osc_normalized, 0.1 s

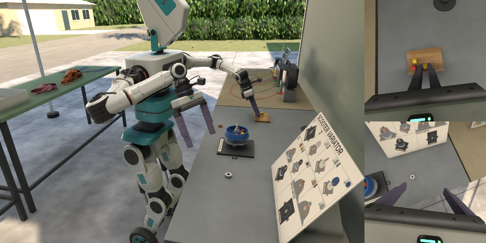R 449 -353 189, 41 -11 -91, -27 -96 0, 126. L 523 362 35, 41 9 -91, 22 -97 0, 18. Base. Camera 781 -1136 625, -43 81 -40, 89 45 -3

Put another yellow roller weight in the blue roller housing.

[0.000, 0.000, 0.000, 0.000, 0.000, 0.000, -0.96, 0.000, 0.000, 0.000, 0.000, 0.000, 0.000, 1.00, 0.000, 0.000, 0.000]
